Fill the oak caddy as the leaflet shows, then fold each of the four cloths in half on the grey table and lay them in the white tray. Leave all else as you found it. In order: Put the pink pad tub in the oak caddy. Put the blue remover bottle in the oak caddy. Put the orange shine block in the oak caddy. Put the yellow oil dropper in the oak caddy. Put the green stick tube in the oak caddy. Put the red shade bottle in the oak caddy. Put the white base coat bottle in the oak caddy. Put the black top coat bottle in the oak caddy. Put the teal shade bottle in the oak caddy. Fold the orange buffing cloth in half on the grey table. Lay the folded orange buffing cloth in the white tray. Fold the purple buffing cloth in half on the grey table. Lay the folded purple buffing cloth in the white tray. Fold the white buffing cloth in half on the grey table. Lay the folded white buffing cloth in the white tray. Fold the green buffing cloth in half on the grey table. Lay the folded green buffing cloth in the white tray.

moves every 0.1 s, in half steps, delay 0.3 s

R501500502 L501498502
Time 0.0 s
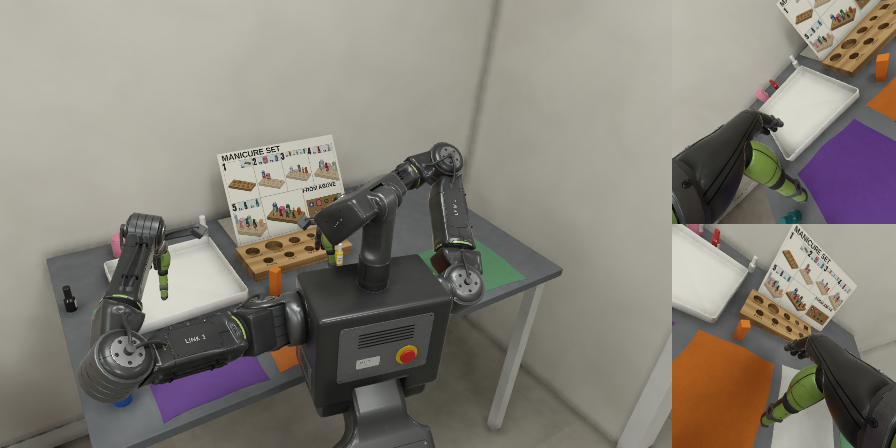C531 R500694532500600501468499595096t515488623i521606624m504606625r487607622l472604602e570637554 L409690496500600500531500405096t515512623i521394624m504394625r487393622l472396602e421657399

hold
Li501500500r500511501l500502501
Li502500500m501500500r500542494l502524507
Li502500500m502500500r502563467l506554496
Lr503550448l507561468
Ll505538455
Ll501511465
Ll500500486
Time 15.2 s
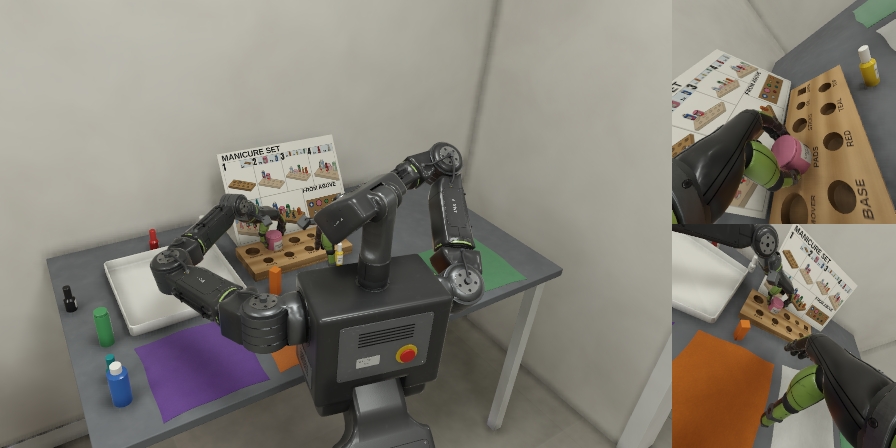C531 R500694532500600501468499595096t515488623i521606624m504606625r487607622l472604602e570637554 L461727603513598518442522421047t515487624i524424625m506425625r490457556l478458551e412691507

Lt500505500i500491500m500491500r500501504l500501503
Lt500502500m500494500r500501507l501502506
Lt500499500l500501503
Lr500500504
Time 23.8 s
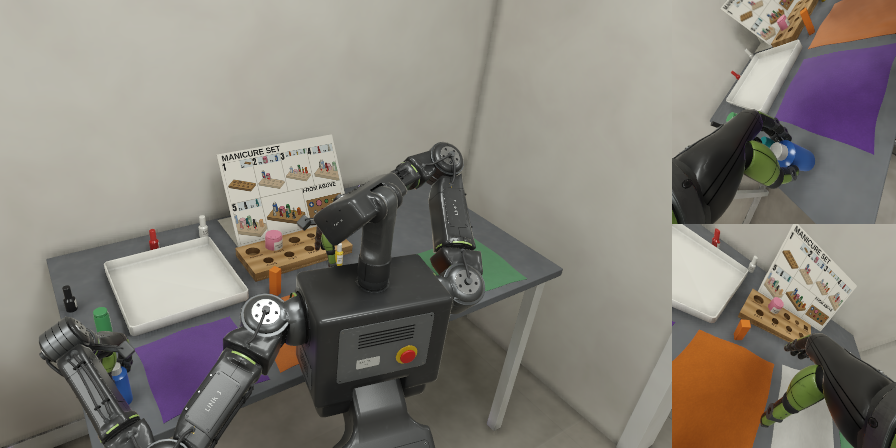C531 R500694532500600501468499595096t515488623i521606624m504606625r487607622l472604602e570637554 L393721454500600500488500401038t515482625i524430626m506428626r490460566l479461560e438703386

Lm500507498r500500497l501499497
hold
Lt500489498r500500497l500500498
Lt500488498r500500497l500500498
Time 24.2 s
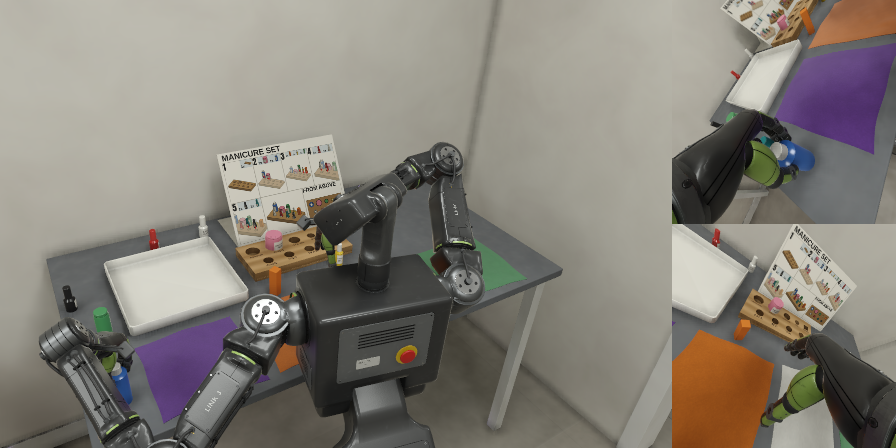C531 R500694532500600501468499595096t515488623i521606624m504606625r487607622l472604602e570637554 L393721454500600500488500401036t515480625i524430626m506429626r490460563l479461557e438703386

L501494502i500506498l500500498
L501476502r499499498l500499498
L501452502t501487498
L501428502i499506499r500499498l500499499
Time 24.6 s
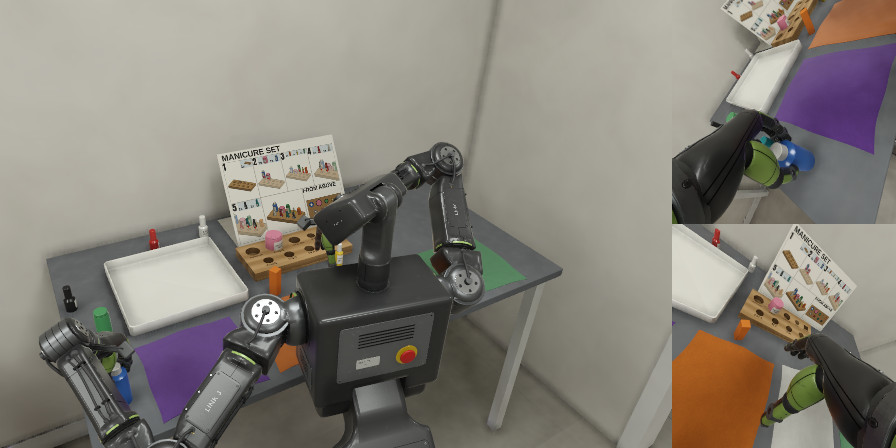C531 R500694532500600501468499595096t515488623i521606624m504606625r487607622l472604602e570637554 L393721454500600500488500401036t515481625i524431626m506430625r491460559l479461553e438704386

L501414506t501486497m499507498r500499499l500499499e465468511
L504412523t501484497i499507499m499508498e455468519
L504424544r500499499l500499499
L507452568i499508498r500499499
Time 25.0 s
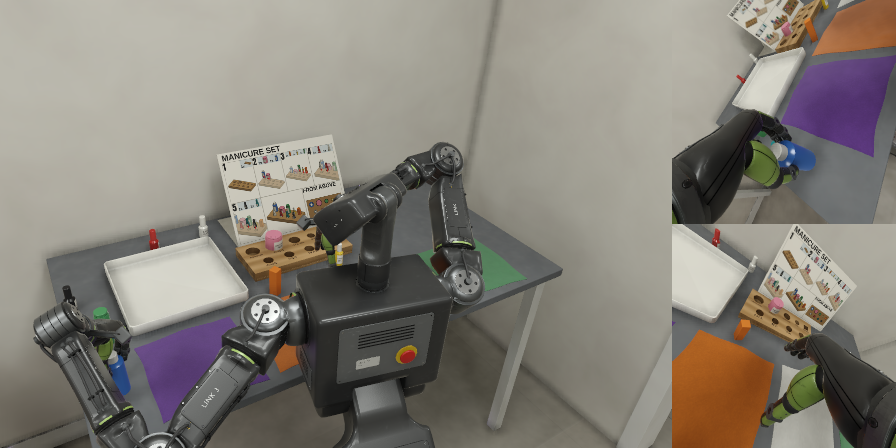C531 R500694532500600501468499595096t515488623i521606624m504606625r487607622l472604602e570637554 L393710454500600500488500401036t515481625i524431625m507430625r490459557l479459552e435700387

L511478586r500499499
L511490595
L511492595
L511492595
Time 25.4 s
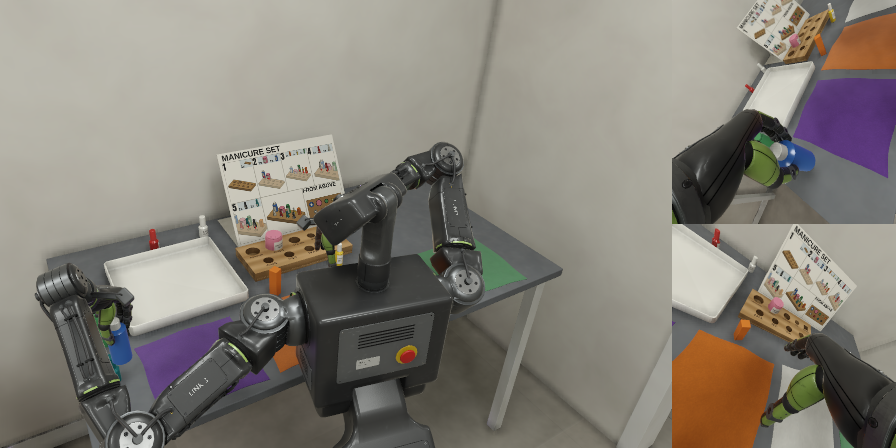C531 R500694532500600501468499595096t515488623i521606624m504606625r487607622l472604602e570637554 L394697464500600500488500401035t515480624i524431625m506430626r490458556l478458551e425692392

L511492595e447486556
L511492595
L513494594
L516494592
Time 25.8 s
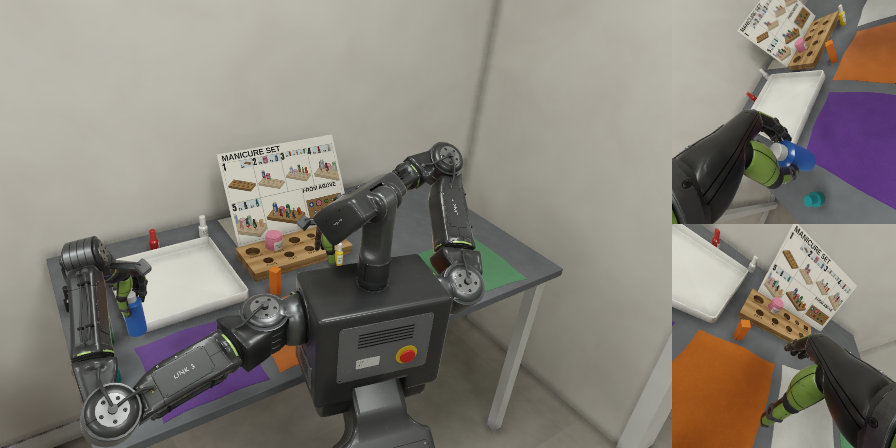C531 R500694532500600501468499595096t515488623i521606624m504606625r487607622l472604602e570637554 L396696485500600500488500401035t515481624i524431625m506430626r490457556l478458551e414687401

L523496591501502502500
L530498589501506502500
L538502586500508500500
L544504583500510500500
